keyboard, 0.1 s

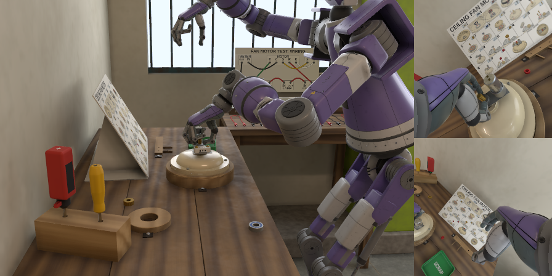R -58 116 1542, 0 100 0, -94 0 -33, 62, tips 15 8 125, 24 86 126, 6 85 125, -10 40 66. L -19 409 1259, -3 100 -1, 99 3 13, 9, tips 18 -29 107, 18 -63 108, 6 -44 66, -10 -41 59. Base. Camera 509, 0 29 96, 100 -1 0

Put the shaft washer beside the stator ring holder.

L> r2 x9
